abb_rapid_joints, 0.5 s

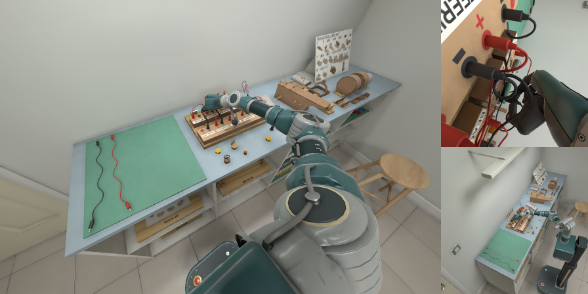R joints 51 58 -57 67 110 -21 -111, 718 -415 887, 77 -34 -54, 40 92 -1, 1, tips 19 35 106, 19 57 108, 7 45 65, -10 43 57, -22 42 52. Torso joints 682. Base. Head -36 52. Camera 115 -49 1397, 50 -36 -79, -58 -81 0
MoveAbsJ [50.6,58.3,-57.4,66.7,110.0,-20.9,-111.4], vmax, fine, tool0;
g_MoveTo 1.0;
Set_thumb [19.1,34.6,106.2];
Set_index [18.9,56.5,107.6];
Set_middle [6.8,44.8,65.2];
Set_ring [-10.5,42.6,57.4];
Set_little [-21.7,41.5,52.2];
Set_torso [681.9];
Set_base [0.0,0.0,0.0];
Set_head [-35.6,51.6];

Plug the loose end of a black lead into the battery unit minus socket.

MoveAbsJ [49.4,58.2,-56.9,66.7,110.4,-20.4,-112.2], vmax, fine, tool0;
g_MoveTo 0.0;
Set_thumb [18.8,37.7,105.2];
Set_index [19.5,52.7,105.7];
Set_middle [6.8,44.8,64.5];
Set_little [-21.5,41.5,51.6];
Set_base [0.0,-0.1,0.0];
Set_head [-35.6,51.7];
